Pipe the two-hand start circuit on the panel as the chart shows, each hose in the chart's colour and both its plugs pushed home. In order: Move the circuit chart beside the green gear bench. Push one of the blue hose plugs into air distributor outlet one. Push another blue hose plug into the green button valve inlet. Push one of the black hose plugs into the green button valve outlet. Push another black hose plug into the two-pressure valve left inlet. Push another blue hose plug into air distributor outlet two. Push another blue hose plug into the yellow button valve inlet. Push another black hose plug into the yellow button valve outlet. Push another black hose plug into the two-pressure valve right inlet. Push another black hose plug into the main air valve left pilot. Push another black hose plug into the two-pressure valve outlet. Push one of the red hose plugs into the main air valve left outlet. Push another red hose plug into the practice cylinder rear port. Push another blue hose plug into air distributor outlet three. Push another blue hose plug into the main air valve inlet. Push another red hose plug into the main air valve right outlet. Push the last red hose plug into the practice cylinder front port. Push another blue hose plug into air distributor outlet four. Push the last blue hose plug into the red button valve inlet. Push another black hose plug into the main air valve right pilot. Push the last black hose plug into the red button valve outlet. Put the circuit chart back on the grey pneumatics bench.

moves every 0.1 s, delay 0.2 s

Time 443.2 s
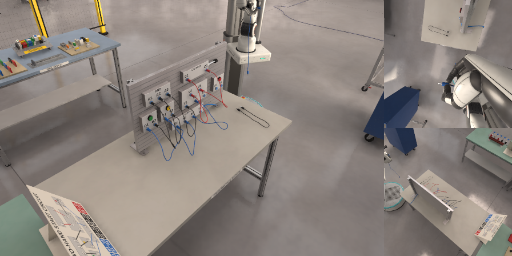C539 R609630721585549520459584465000t524551655i526578657m509564589r485561580l469559572e614607810

Rt501506497i501494497 B521551462
Rt501507497i501493497 B522554459
Rt501506497i501494497 B523556458
B524558456
B525560455
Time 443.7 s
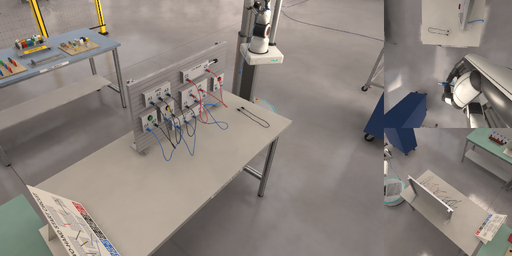C539 R622630718587549508454584471000t524551655i526578657m509564589r485561580l469559572e640607805

Rt500505497i501495497 B526561454
Rt500506497i501494497 B527562453
Ri501495497 B527565451
B528567449
B529568449
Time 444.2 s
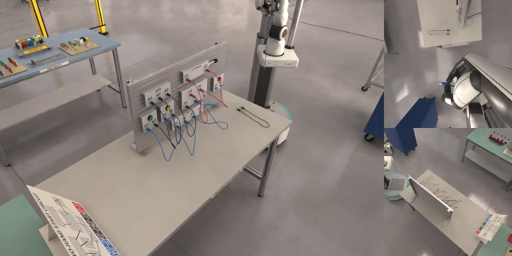C539 R638630711586549491450584480000t524551655i526578657m509564589r485561580l469559572e675607792

Rt501505498 B530568448
B529568448
Rt501507497i501494497 B529569448
Rt501506497 B530571446
B530570447
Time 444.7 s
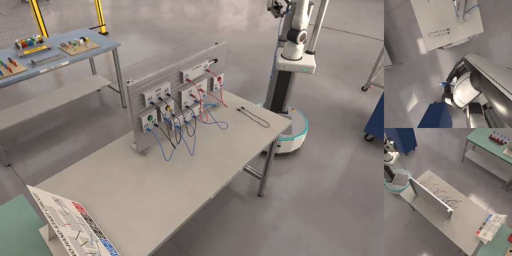C539 R652630701584550476447584490000t524551655i526578656m509564589r485561580l469559572e700607777

Rt501505498i501495498 B530569447
Rt500506497 B530570447
Ri501494497 B530571446
B530570447
Rt501507497 B530569447
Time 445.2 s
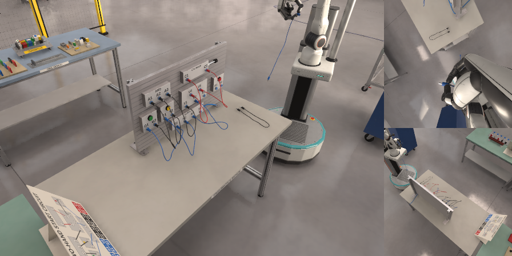C539 R667630687576549458446584502000t524551655i526578657m509564589r485561580l469559572e732607747

Rt501508497i501492496 B529567449
Rt501507497i501493496 B528567449
R500500500t501505498i501495498 B528566450
Ri501494497 B527564452
B526563453
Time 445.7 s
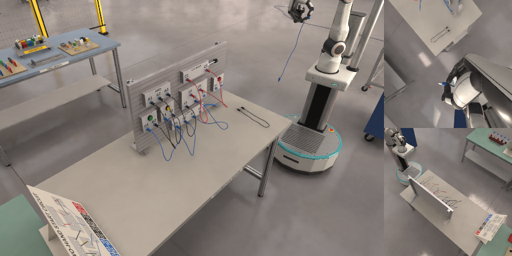C539 R677630671566550444447584512000t524551655i526578657m509564589r485561580l469559572e752607718

B526563452
Rt500506497 B525560454
B524557457
B524556458
Rt501507497 B522553460
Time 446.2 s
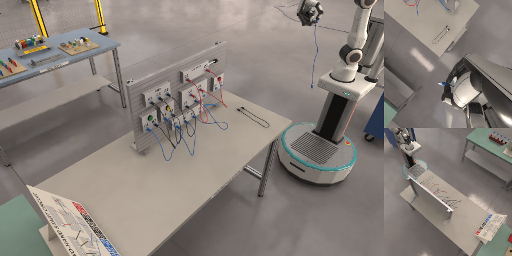C539 R683630656556550433450584521000t524551655i526578657m509564589r485561580l469559572e766607689

Rt501508497i502492496 B521551461
Rt501507497i502493496 B520549463
Rt500506498i501494497 B519546465
Rt500505497i500495497 B517543468
Ri500494497 B516541470
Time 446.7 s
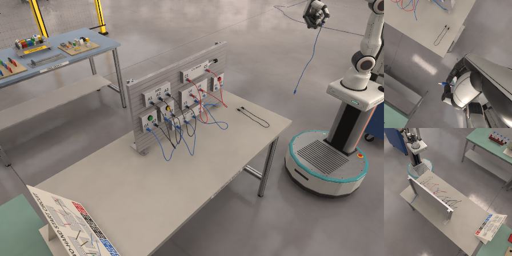C539 R686631644546550426454584528000t524551655i527578657m509564589r485561580l469559572e771607668

Rt501507497i501493497 B515537472
Rt501505498i501495498 B514534474
B512531477
Ri501495497 B511527479
Rt501506498 B509523482
